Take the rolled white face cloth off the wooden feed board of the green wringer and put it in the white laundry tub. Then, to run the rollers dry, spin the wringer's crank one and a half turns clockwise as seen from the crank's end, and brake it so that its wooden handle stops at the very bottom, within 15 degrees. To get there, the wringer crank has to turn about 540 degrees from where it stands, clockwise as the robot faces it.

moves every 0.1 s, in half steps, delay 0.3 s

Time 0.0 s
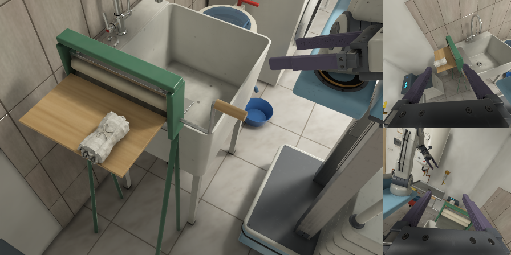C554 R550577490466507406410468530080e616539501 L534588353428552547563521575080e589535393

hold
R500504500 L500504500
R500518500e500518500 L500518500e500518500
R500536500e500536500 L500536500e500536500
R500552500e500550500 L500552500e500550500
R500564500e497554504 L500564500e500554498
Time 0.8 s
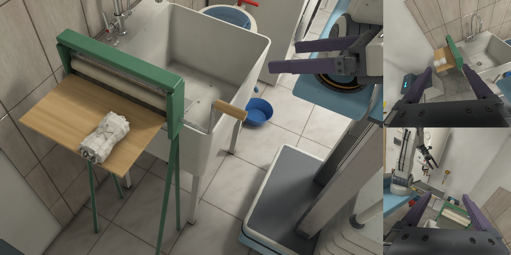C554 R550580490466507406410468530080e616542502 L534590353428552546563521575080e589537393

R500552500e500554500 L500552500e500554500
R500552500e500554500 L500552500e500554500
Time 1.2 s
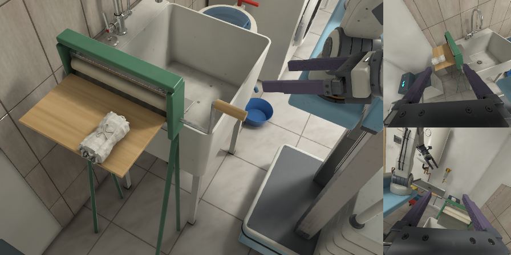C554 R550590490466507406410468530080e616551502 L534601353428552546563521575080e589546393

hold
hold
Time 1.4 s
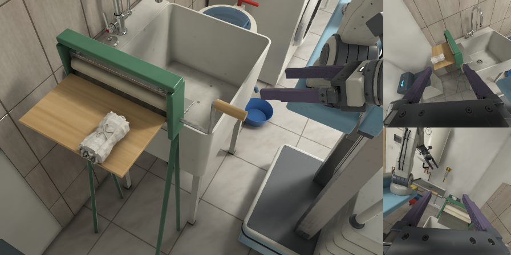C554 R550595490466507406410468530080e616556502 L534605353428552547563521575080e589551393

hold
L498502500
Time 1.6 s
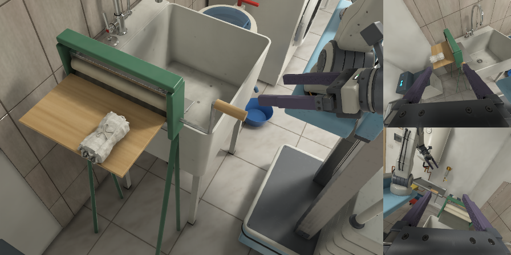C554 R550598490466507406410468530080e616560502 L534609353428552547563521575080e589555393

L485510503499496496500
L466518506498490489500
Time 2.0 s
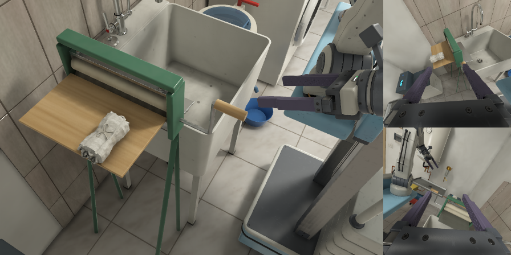C554 R550598490466507406410468530080e616561501 L534609353428552546563521575080e589556393

L405546521500470490500
L392552525503464494500
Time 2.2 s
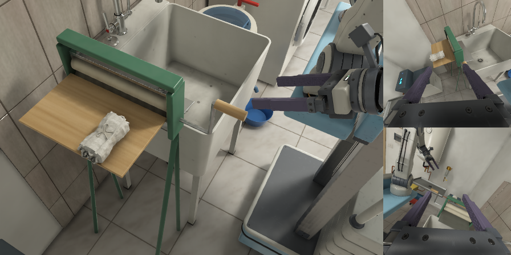C554 R550598490466507406410468530080e616561501 L530611353429555544562519577080e589556394

L388554524506460499500
L388552520508456501500
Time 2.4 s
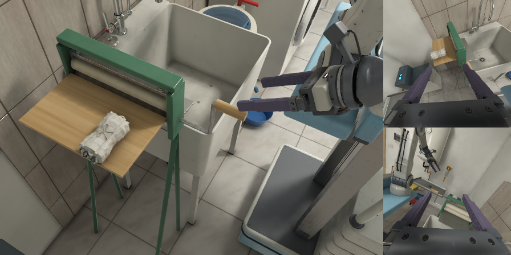C554 R550598490466507406410468530080e616561501 L524614355429558539557517580080e589556397

L394550515508454501500
L402546510508452499500
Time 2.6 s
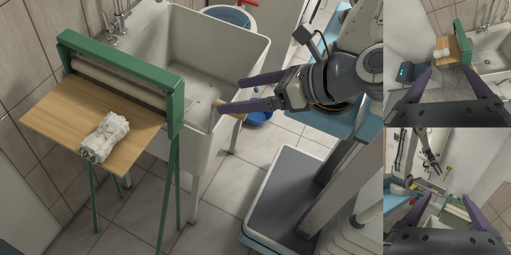C554 R550598490466507406410468530080e616561501 L514619357426559532549515586080e590556399

L413544508507454495500
L421542510507454493500
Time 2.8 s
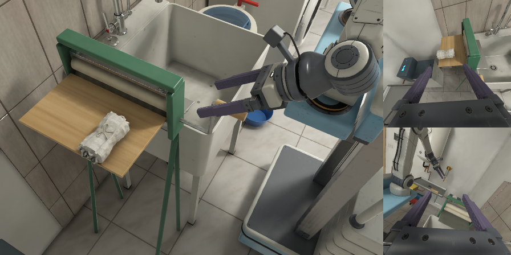C554 R550598490466507406410468530080e616561501 L505623359422558524538513592080e590556400

L426540513508454491500
L430540518508454491500
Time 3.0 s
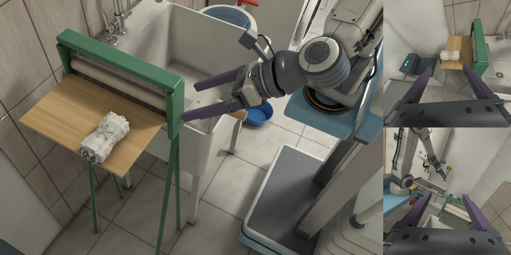C554 R550598490466507406410468530080e616561501 L496627360420558514525511596080e590556400

L433540522506454491500
L436540527506456491500
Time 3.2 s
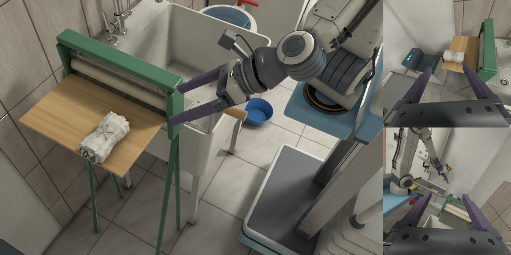C554 R550598490466507406410468530080e616561501 L489631361420560505513509599080e589556399

L449530525503464494500
L464524520503474496500
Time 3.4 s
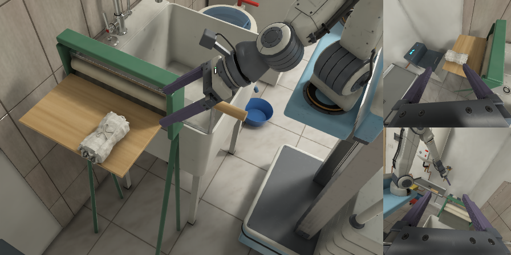C554 R550598490466507406410468530080e616561501 L483634362422562496499506600080e587556398

L477520514501480496500
L479516512500484498500
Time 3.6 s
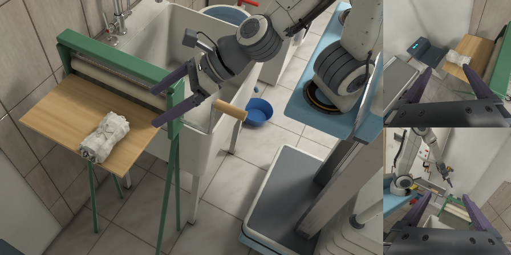C554 R550598490466507406410468530080e616561501 L478638365425565487487505599080e584556397

L477512514500484500500
L473514513500484502500
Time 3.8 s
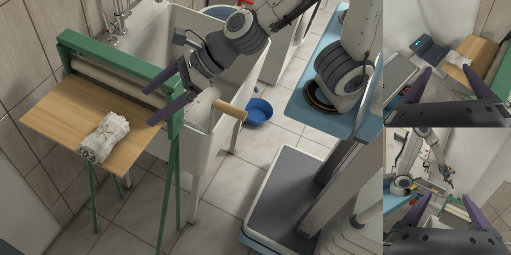C554 R550598490466507406410468530080e616561501 L475639366427566481479505598080e580557397

L462524519500474502500
L449532523500466502500
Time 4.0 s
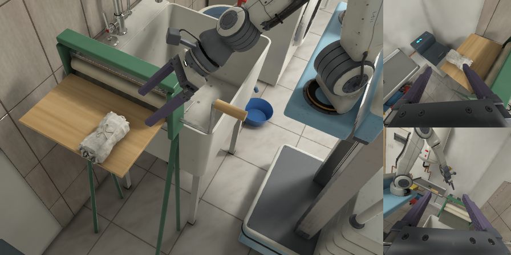C554 R550598490466507406410468530080e616561501 L473641367428566478475505597080e578557397

L440538526500458502500
L443540524499456504500
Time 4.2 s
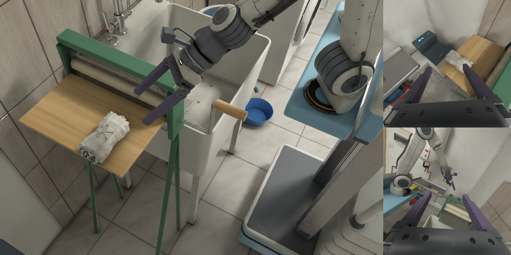C554 R550598490466507406410468530080e616561501 L471642369430566474470505595080e576557397

L448538519499454504500
L452538516502454502500
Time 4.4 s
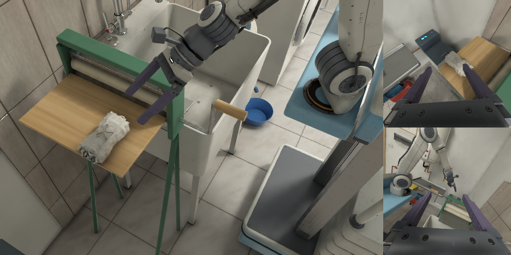C554 R550598490466507406410468530080e616561501 L467645371432566467460505591080e570558397

L459538513504454501500
L467540512506456499500
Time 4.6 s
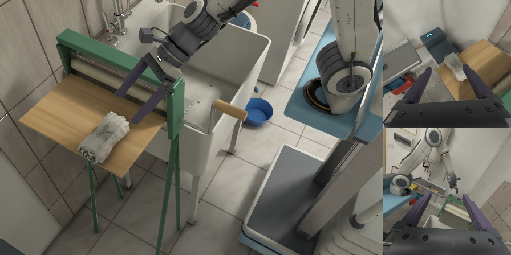C554 R550598490466507406410468530080e616561501 L462649373437565458448504585080e562561399

L473540513509458498500
L479540516511460496500
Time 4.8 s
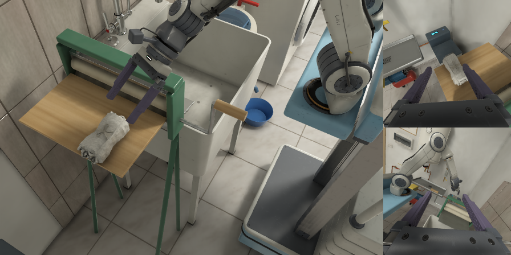C554 R550598490466507406410468530080e616561501 L458652374443565450436503577080e554564402

L481538517513466496500
L485534517513472496500
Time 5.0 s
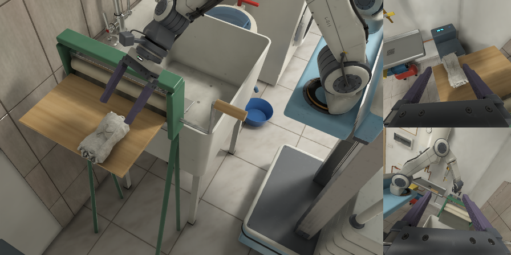C554 R550598490466507406410468530080e616561501 L455655375450566444427502568080e547568404

L485532514513478496500
L486530508511484498500
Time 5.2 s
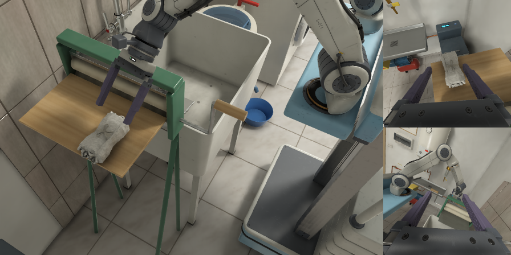C554 R550598490466507406410468530080e616561501 L453659376458569441419501559080e541572406

L491522502509490498500
L496512499504496499500
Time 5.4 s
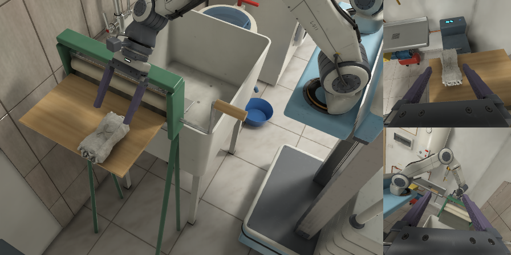C554 R550598490466507406410468530080e616561501 L452662378463572440415500552080e537576407

hold
hold
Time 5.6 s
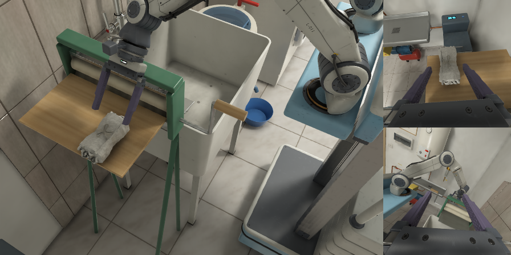C554 R550598490466507406410468530080e616561501 L450664378467574441412499548080e534578408

hold
L492518490
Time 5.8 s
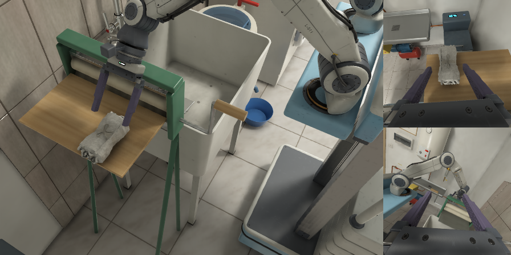C554 R550598490466507406410468530080e616561501 L450665378468575442412499547080e533579407

L486538479500502500500
L480558468
L478566465500504500500
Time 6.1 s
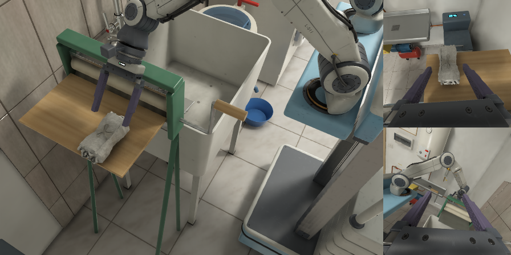C554 R550598490466507406410468530080e616561502 L450665378468575442412499547080e533579407

L480564466
L483558470
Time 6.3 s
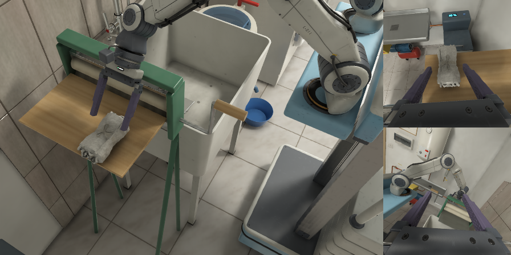C554 R550598490466507406410468530080e616561502 L449669376468575442412499548080e531581407

L486542475
L489528482500500500460
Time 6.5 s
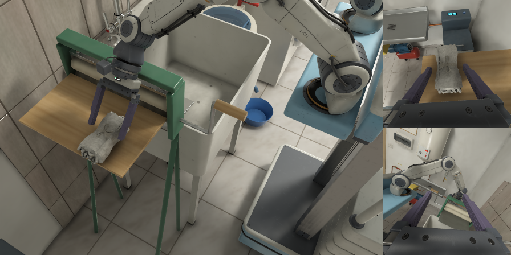C554 R550598490466507406410468530080e616561501 L447675373467575442412499548080e528584405

L494518491500500500460
L497510495500500500460
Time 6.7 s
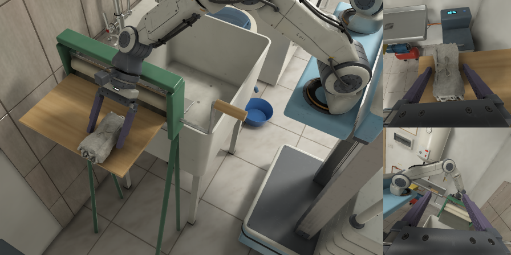C554 R550598490466507406410468530080e616561501 L445679371467575442413499549080e526587404

L500504498500500500490
L500498498500500500490
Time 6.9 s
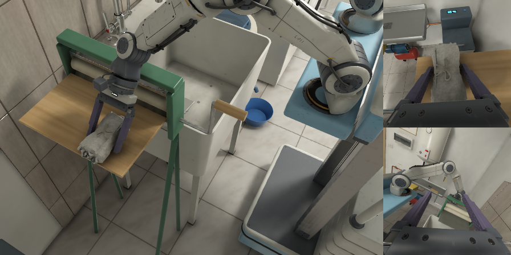C554 R550598490466507406410468530080e616561501 L444682369467575442413499549059e524589403

L500486500500500500490
L500470502500500500490
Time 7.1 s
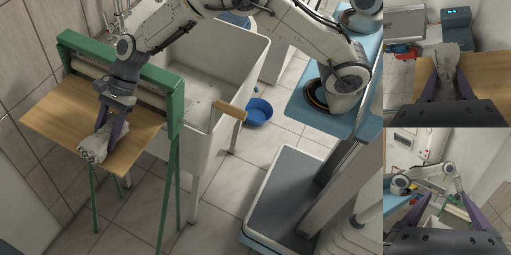C554 R550598490466507406410468530080e616561501 L444682369467575442413499549036e523590403

L501450506500502500500
L502436513498504500490
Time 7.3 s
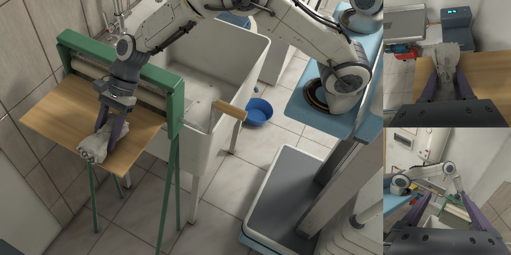C554 R550598490466507406410468530080e616561501 L444682369467575442413499549036e523590403

L503428519498506502490
L502426525498506502490
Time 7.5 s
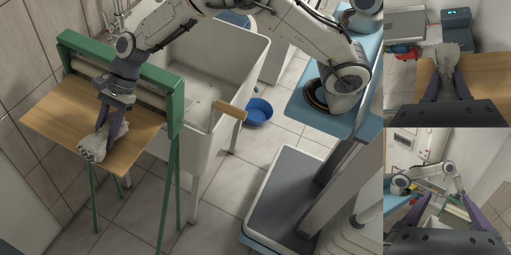C554 R550598490466507406410468530080e616561501 L444680369467575442413499549028e524589403

L501432527498506502490
L501444527498506500491
